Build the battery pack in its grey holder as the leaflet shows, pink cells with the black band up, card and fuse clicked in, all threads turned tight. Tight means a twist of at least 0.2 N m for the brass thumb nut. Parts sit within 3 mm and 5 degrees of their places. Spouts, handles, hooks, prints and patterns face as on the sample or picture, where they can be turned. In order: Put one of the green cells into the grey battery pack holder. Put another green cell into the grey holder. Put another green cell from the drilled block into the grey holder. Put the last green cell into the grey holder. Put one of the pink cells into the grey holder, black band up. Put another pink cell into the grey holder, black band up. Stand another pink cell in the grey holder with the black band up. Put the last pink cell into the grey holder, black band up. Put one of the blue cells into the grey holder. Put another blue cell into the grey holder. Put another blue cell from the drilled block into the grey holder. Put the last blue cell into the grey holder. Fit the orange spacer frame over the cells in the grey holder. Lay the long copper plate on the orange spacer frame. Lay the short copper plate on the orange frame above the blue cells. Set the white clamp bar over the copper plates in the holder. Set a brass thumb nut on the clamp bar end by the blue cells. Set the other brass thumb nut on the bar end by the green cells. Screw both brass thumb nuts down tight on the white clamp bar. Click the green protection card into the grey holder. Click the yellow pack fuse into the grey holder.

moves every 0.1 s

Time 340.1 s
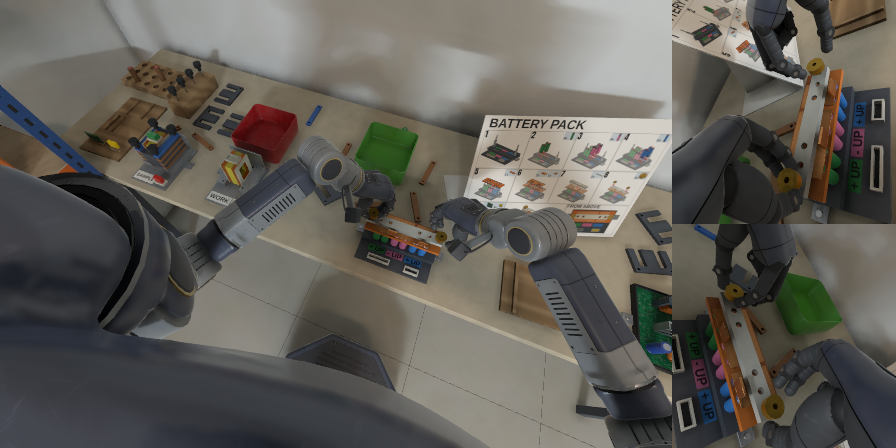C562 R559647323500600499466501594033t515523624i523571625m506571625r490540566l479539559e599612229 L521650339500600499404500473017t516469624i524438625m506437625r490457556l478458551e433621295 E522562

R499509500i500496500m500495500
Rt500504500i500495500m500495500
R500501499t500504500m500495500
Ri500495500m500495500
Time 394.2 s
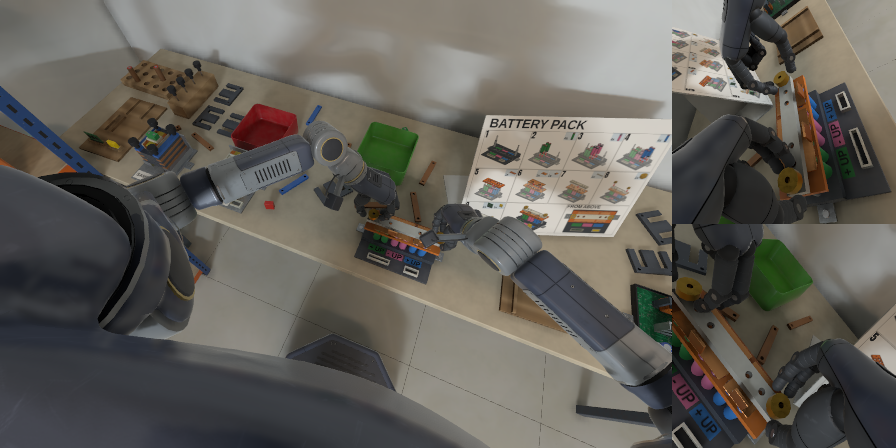C562 R559651322500600499503501600029t513524624i524568625m506569625r491540561l478540555e609602235 L521651339500600500401500512031t517477624i523431625m506431625r491459560l478459555e425603315 E522562

Rt502500500i500501500r500500502l500500502 Lt498499500r499500504l501502503
R499500499500499500500r500500502 L500500498500499500500l500501504
R499500499500489500500r499501504l501499504 L500500499500489500500r500500502
R499500499500477500500 L499500499500477500500r500500502l500500502
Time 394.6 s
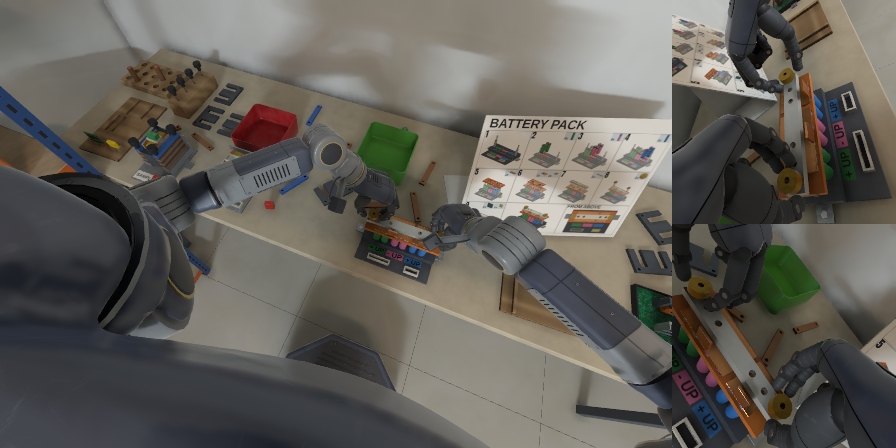C562 R559651322500600499491501600030t514524624i524569625m506569625r490540565l479539558e611600235 L521652338500600499400500500030t515476624i524431626m506431625r490459564l478461559e424604314 E522562

R500500498500469500500t501500500 L499500499501469500500
R500500498500464501500m500499500 L500500500501465500500i499501500m500501500r500501502
R501499500500465501500t501504500i500496500m500495500 L500500500500465500500t500496500i500506500m500505500
R501499501500469500500 L500499500500468500500
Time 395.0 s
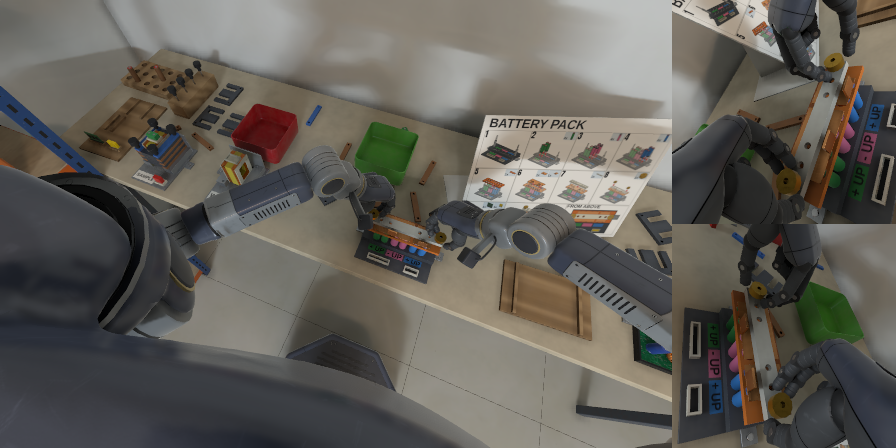C562 R559651322500600499444501583026t515526624i524567625m506567625r490540566l479539560e620582241 L521652339501600500413500451026t515474624i524435626m506433625r490460566l479461559e424612303 E522562

R499499500500479500500i500496500m500495500 L499499500500478500500t500496500i500506500m500505500
R499498499501491501500t500503500i500496500m500495500 L499499499500490500500t500499500i500506500m500505500
Rt500499500i500496500m500495500 Lt500501500i500504500m500505500
R499499499i500496500m500499500 Li500501500m500505500
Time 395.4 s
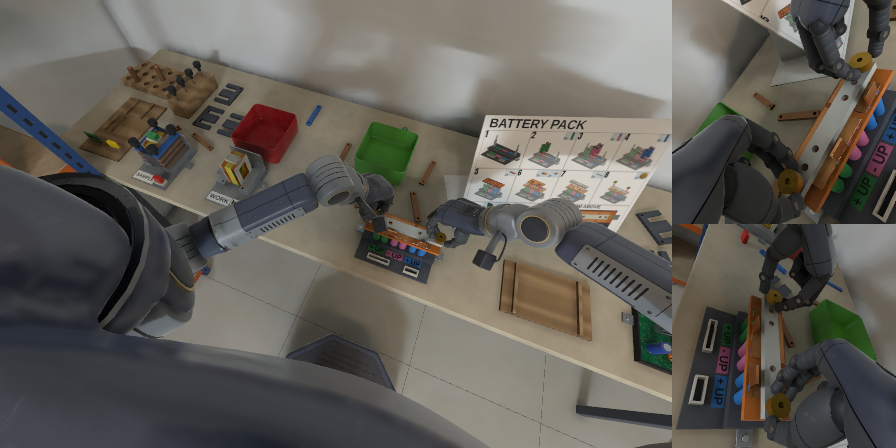C562 R559651322500600500433500574021t515527624i524563625m506563626r490540566l479539560e620578244 L521651339501600500421500439021t515474624i524438626m506438626r490460566l479461559e427617298 E522562

R499500499500505500500i500495500m500500499 L500500499500506501500t501493499i499505499m500503499
R499500499499513500500t500508498i499497499m500496498l500500499 L499500498500514501500t502482495i498511496m499507496r500499498l500499498e491487515
R499500498499521499500t501519495i499493497m500491496r500500497l500500498 L499500498500522500500t503472490i497516494m499512493r500500497l501500497
R499500498500527499500l501500497 L499500498500527499500l501499497
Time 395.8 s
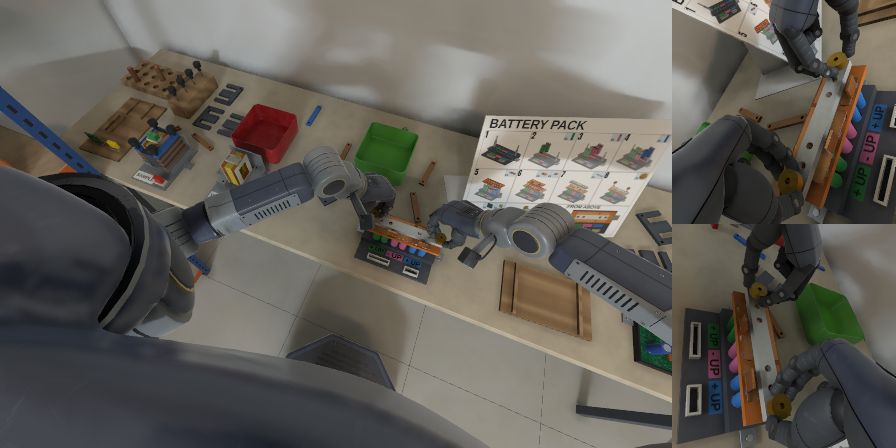C562 R559651322500600499447501585018t515529624i524561625m506563625r490540566l479539559e620579242 L521652339500600500411500455017t516471624i524439626m506441625r490459564l478461558e424612303 E522562

R500499499501530500500t503518495i499492497m499489496r500500497 L499500498500530500500t501472489i497518493m500512494r500500497l501499497
R500499499500531500500t505520494i498492497m499487495r500500497l501501497 L499500498500530500500t499473490m500511495r500500497
R501499499500528499500t507523492i498492497m499485493r500500497 L500500498500528500500t497474490i496518493l500500498
R501499499501524499500t510525491i498491496m499483492l500500498 L500500497500524500500t495474490r500500497l500500498
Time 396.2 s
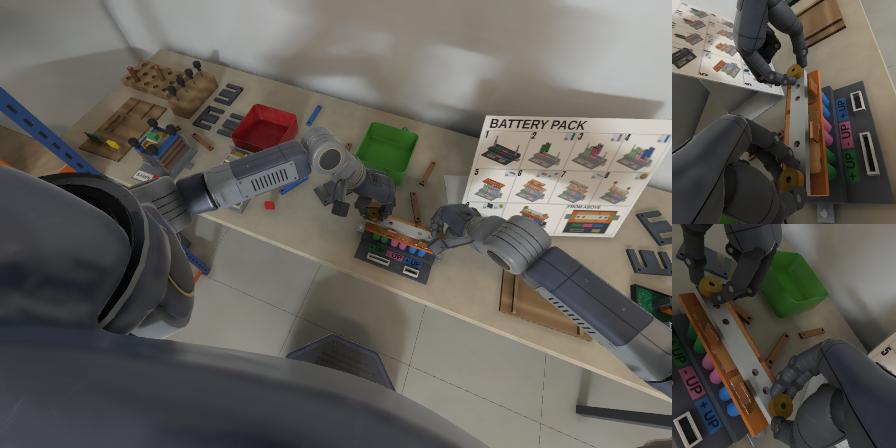C562 R558651322500600499493501600015t509531623i524559624m507564625r490540561l479540555e613595236 L522652339500600500400500501014t521470624i525439626m506443624r490460561l479460555e423604313 E522562

R501499500501516499500t512526490i498490496m499482492r500500497l500500498 L500500497500517500500
R501498499500507500500l500500498 Lt492474490m500509496r500499497l500499498
R501498499500502500500t513526490i497491497r500501497l500501498 L499499497
hold
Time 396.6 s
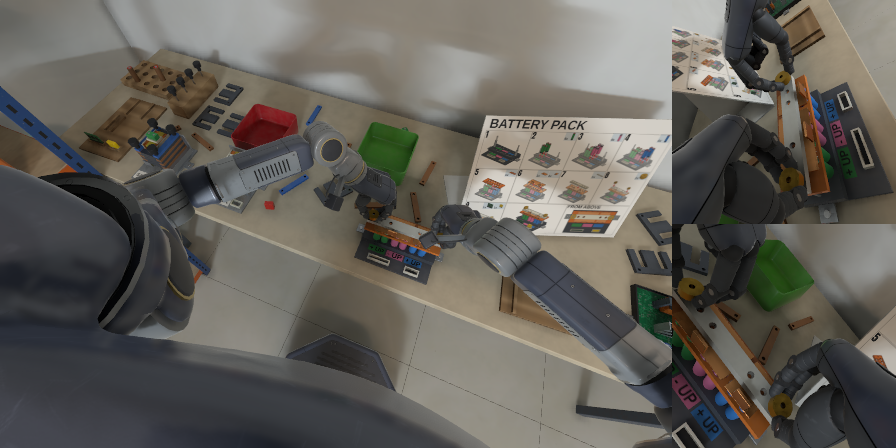C562 R558651322500600500503500600015t509531623i525558624m508564626r490540558l478540553e610600236 L522652339501600500401501511014t522470624i524438626m505443624r490459558l478459552e424602315 E522562

Rt514526490m497481491r500501498l500501498 L500499499500500500500t490474490m500508496r500499498l500499498
hold
Rt516526490i497490496r500501499l500501499 Lt489474490
Lt488474490m501508496r499499499
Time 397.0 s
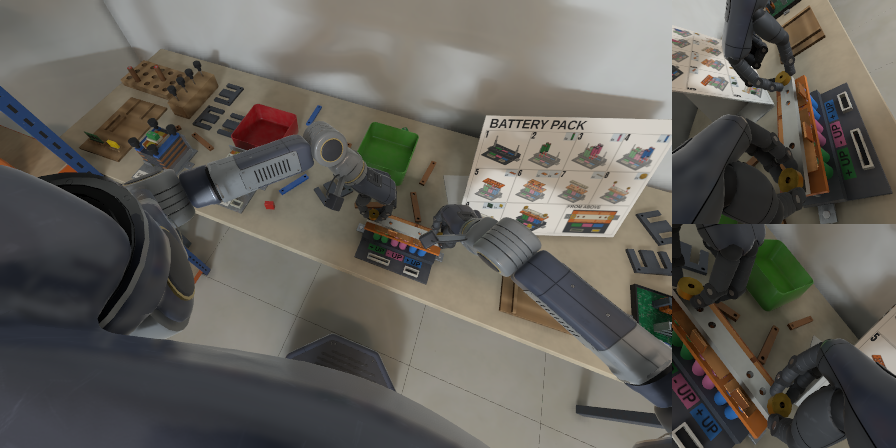C562 R559651322500600500503500600015t515531624i524560625m504561625r490541557l478541551e610600236 L522652339501600500401501511015t519470624i524439626m505442624r490458556l478458551e424602315 E522562

Ri497488495m501485492r500502499 L500499499
R500499499
Rt506518494i498492497m501490495r500501500 Lt495482494i498512496m500506497
Rt501504499i500498499m500497499r500499500 Lt500496499i500503499m500502499
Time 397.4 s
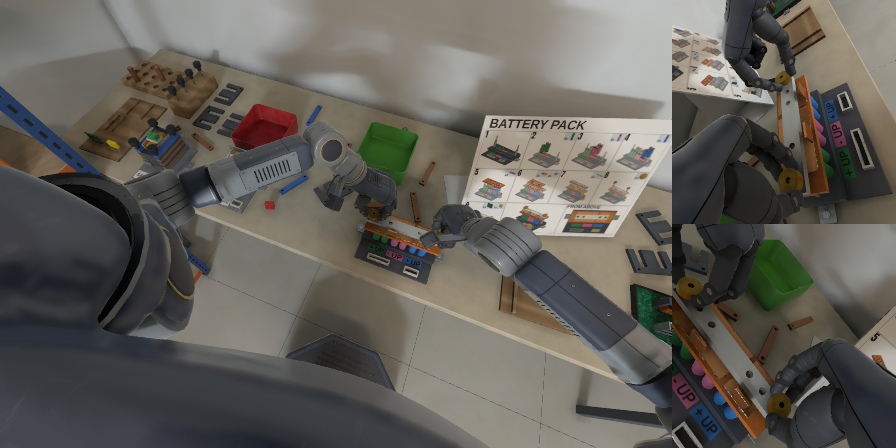C562 R559651322500600500503500600016t516530624i524560625m505562625r490543556l478542551e610600236 L522652339501600500401501510016t516471624i524439626m505442625r490458556l478458551e424602315 E522562

Rt499499500i500501500m499501500 Lt501501500i500499500m500499500
Rt500498500i500502500m499502500r500499500 Lt501502500i499497500m500498500
Rt501497500i500504500m499503500 Lt500503500i499497500m500496500
Rt501495500i500506500m500505500r500500501l500500501 Lt499504500i499494500m500493500r500501501l500500501
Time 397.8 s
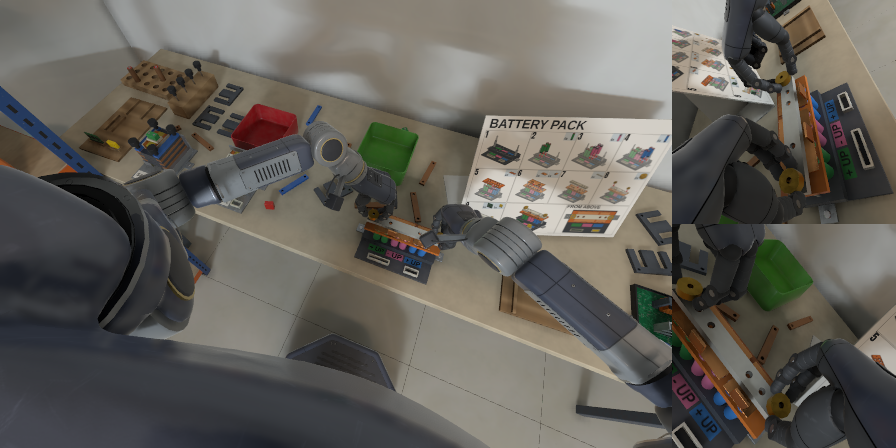C562 R559651322500600500503500600021t515528624i525563625m504564625r490541556l478542551e610600236 L522651339501600500401501511021t518473624i524436626m505439625r490458556l478458551e424602315 E522562

Ri499507500m501505500r500498503l501498503 Lt498506500i500493499m500491500r501501504l500502504
Rt500498501m502504500r500499506 Lt498502500i500496499l500501503
Ri499502501r500499504l501497504 Lt498500500m501496501r500501507l500501504
Rr500500503l500499505 Lt499498500
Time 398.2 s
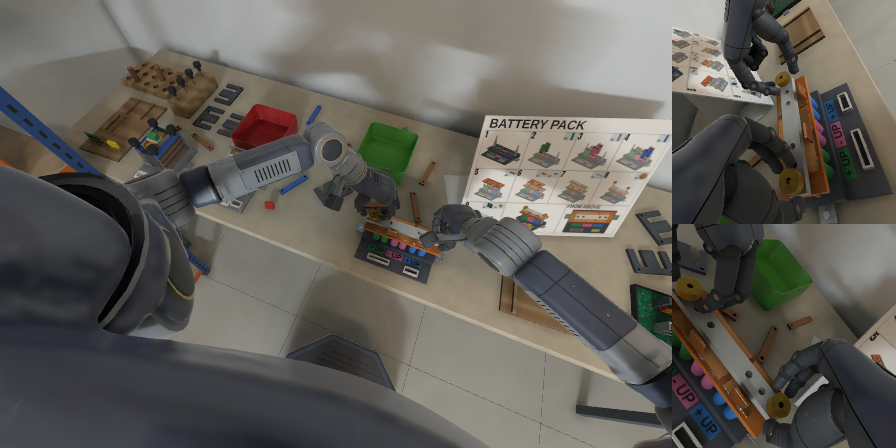C562 R559651322500600500503500600030t516524625i524570625m506569625r491540561l479539555e610600236 L522651339501600500401501511032t515477624i523430625m506430625r490459562l478459555e424602315 E522562

R499500499500496500500m501500500r500500502 L499500499500497500500r500500504l501502504
R499500499500485500500 L499500499500486500500r500500502
R499500499500474500500r500500502l500500502 L499500498500475501500r500500502l501501503
R500500498500467500500r500500502 L499500497500468501500
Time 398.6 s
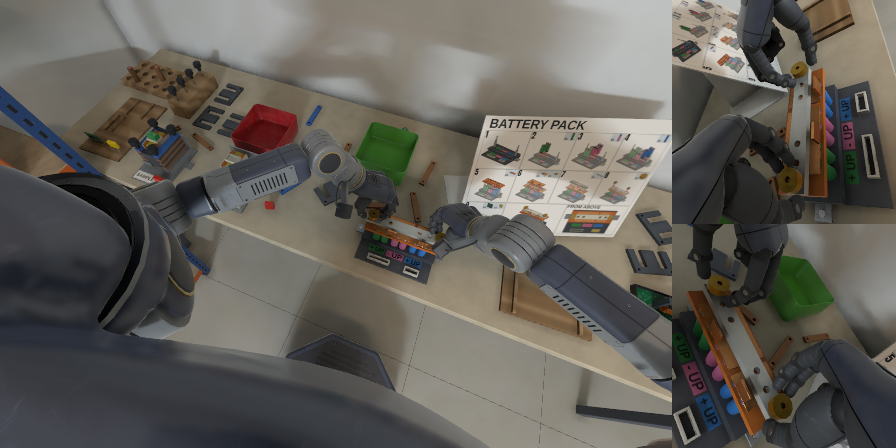C562 R559652322500600499475501597030t516524625i524569626m506569625r491540564l478539559e615594237 L521652339500600500401500485031t515476624i523430625m506430626r490460565l479461558e423605312 E522562

R500499498500464501500t499505500i500495500m500496500r500500503 L500500498500464500500t500497500i500503500m500504500l500500502
R500499500500467501500t499507500i500493500m500495500 L500499500500466499500t500495500i500504500m500506500
R500499501500471500500m500495500 L500499500501470500500i500504500
R500499501500482500500i500493500m500495500 L499499500501481500500t500495500i500504500m500506500
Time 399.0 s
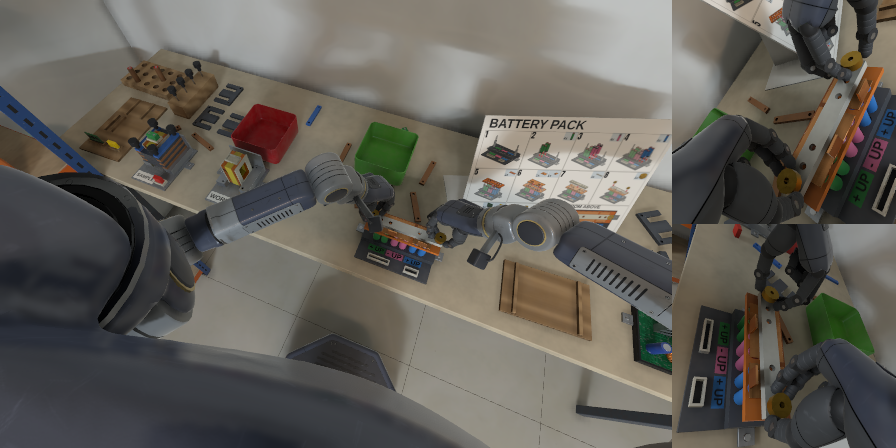C562 R559651322501600499437501578021t515528625i524564626m506565626r491540566l478539560e621575245 L521652339500600500417500444023t515473625i523434625m506435626r490460566l478461560e426615301 E522562

Rt500501499i500498499m500494500 Lt500501500i500504500m500506500
R499499499m500497500 Li500504500m500503499
Rt501514496i499493498m500496498r500500499l501500499 L499500500500501501500i500504500m500501499
R499499498500507500500t502524493i498488497m499492496r500500497l501500497 L499500499500508501500i500505500m500500499
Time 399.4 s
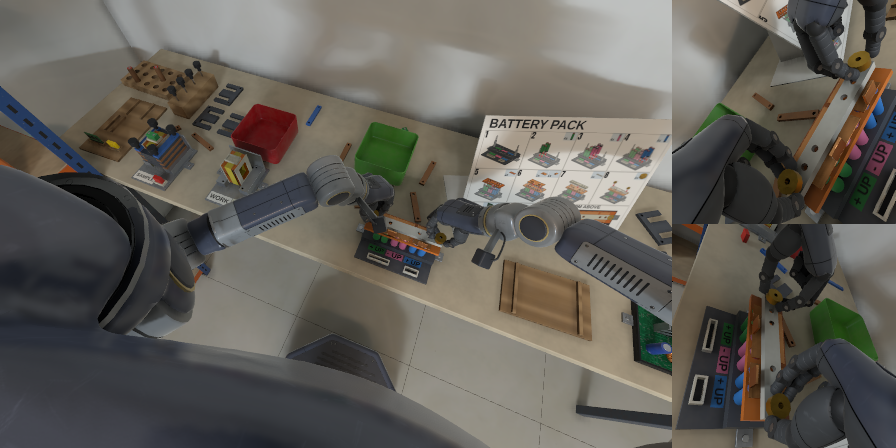C562 R559651323500600499434501575019t515529625i524562626m506562626r491540566l479539559e621575246 L521652339500600500419500441021t515474625i524438626m506437626r490460566l478461560e427616299 E522562

R499499498500516500500t502526492i498488496m499491495 L499500499500516500500t500494499i500502500m500504499
R499499498500523500500t503524492i498488496r500500497 L499500499500523500500t501482495i499506497m499509496r500500498l501499498
R499499499500528500500m500490495r500500497l501501497 L498500499500528500500t502472490i498511495m499514494r500500497
R499499500500531500500t507525491i497487495m500488494 L499500499500530500500t501470488i498514494m499515493l501499497
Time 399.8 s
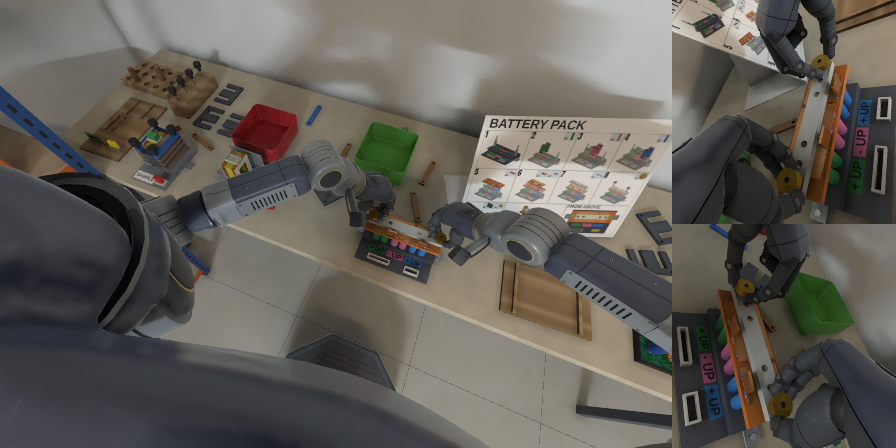C562 R559651322499600499465501594016t509531624i525561626m506563625r491540562l479539556e620581241 L521652339500600500403500474017t518471624i524438625m506440625r490459564l479460558e423608307 E522562

R499499500501531499500t510528490i497486495m500486494r500500497 L500499499500530500500t500472489r500500497l501500497
R500499500501527499500t513531488i497485494m499485493r499500497l500500498 L500499498500527499500t498473489i497516494m500513494r500500497
R501498500500522499500t513525491i498489496m499487494 L500499498500522499500t498478492i498513495m500509496l500500498
R501498500500514499500t506510498i499497499m499495498r500500501l500500499 L500499497500513500500t498492498i499505499m500503499r500500501l500500501e504491511
